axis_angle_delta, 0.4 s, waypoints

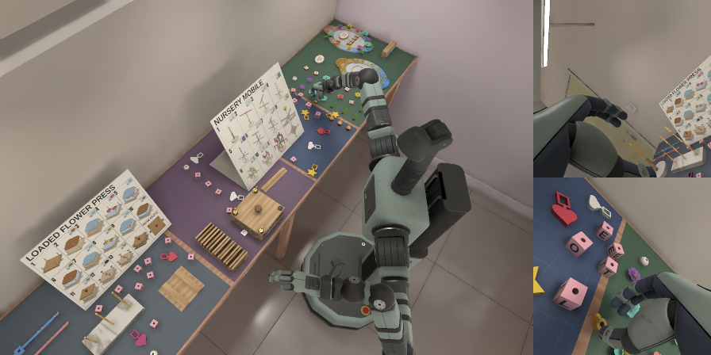R 316 -737 37, 0 1 -100, 67 -74 0, 23, tips 13 22 104, 20 58 106, 5 57 105, -8 34 56. L 421 368 386, 71 0 -71, -71 -1 -71, 63, tips 12 -1 105, 20 -77 105, 5 -77 106, -8 -34 55. Base. Camera 469 671 1407, 3 -54 -84, -99 -12 4

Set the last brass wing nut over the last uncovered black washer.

right position: -0.2 0.1 -2.4; rotation: 0.00 0.02 1.00 2.0; gripper: 2.4; thumb: 0.0 0.0 0.0; index: 0.0 0.0 0.0; middle: 0.0 0.0 0.0; ring: 0.0 0.0 -0.1
left gripper: 6.3; thumb: 0.0 0.0 0.0; index: 0.0 0.0 0.0; middle: 0.0 0.0 0.0; ring: 0.0 0.0 0.0
base: 0.0 0.0 0.0
